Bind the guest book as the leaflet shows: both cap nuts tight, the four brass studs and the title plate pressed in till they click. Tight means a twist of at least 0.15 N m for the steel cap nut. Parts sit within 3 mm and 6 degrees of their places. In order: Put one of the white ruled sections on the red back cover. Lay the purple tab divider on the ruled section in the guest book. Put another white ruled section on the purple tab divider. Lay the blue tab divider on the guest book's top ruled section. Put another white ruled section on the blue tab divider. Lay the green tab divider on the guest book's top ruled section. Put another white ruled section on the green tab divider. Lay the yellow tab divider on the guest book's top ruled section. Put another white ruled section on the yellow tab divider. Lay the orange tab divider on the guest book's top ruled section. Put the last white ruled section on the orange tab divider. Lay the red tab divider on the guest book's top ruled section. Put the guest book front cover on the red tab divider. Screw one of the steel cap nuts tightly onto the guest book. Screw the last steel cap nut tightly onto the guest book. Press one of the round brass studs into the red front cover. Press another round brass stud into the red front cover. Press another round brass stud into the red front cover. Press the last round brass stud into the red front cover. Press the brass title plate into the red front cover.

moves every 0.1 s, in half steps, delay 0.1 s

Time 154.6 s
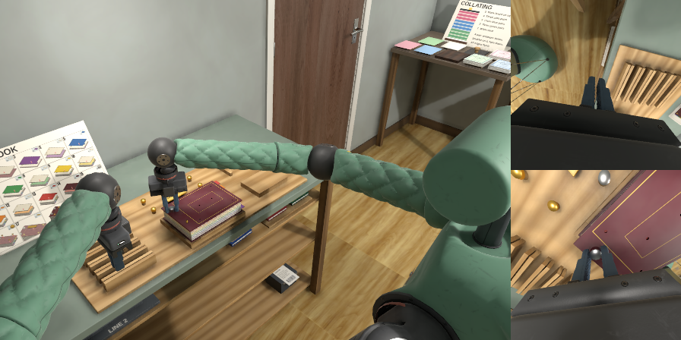C535 R433718503500600500597500524020e557682521 L418690418500600501430499571006e423631291

hold
R502498500500500500514
hold
hold
R504498500
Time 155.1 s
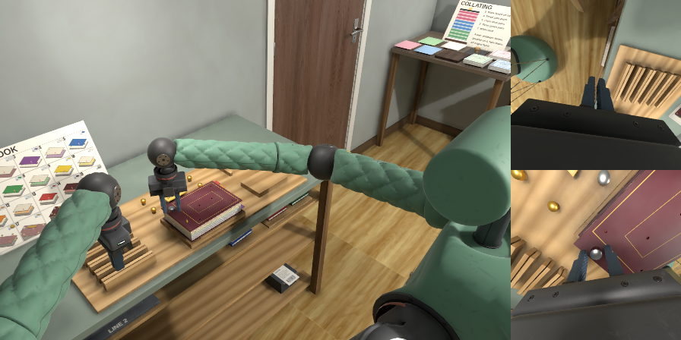C535 R433718503500600500597500524034e557682521 L419690418500600501430499571006e423631291

R504492500
R504482500e492490495
R502470500e488486493
R502464500e486482493
R502470498
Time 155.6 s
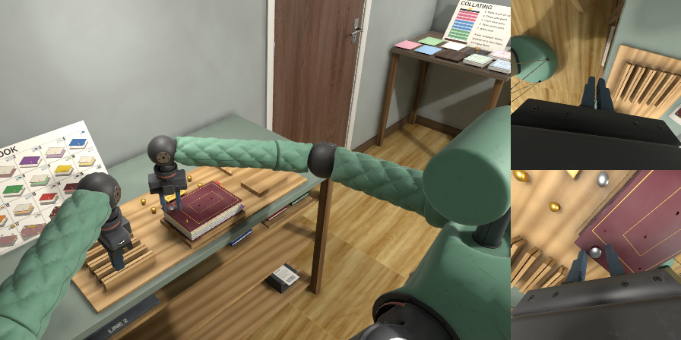C535 R433715504500600500597500523034e557680522 L419690418500600501430499571006e423631291

R504480500
R504490500500490500500
R504496500500470500500
R502496500500444500500
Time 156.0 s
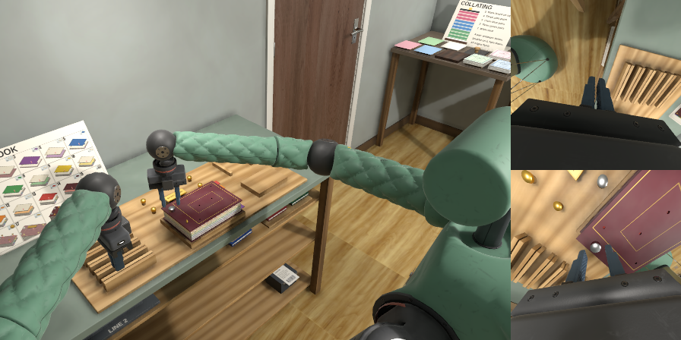C535 R433711503500600500597500526034e557678522 L419690418500600501430499571006e423631291

R502496500500418500500
R502496500500402500500e494484496
R504498500500396500500
R504496500500398500500
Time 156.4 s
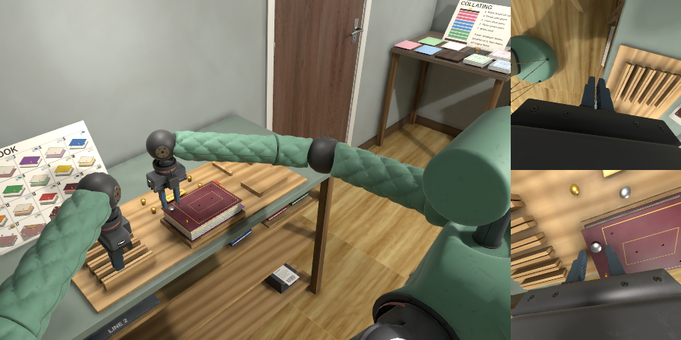C535 R433711503500600500571500571034e557676523 L419690418500600501430499571006e423631291

R504496500500398500500
R502496500500398500500e492486495
R502498500500396500500
R502496500500398500500
